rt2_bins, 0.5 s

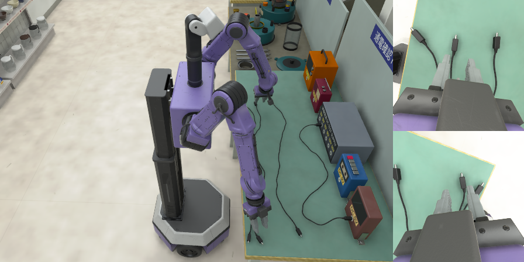R 336 -485 68, 21 -33 -92, -85 -53 0, 32. L 380 285 67, -6 38 -92, 99 16 0, 32. Base. Camera 165 -1091 1204, -7 70 -71, 100 8 -2

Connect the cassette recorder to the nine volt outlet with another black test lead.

0 124 127 128 129 129 126 169 123 130 127 128 127 130 169 128 128 128
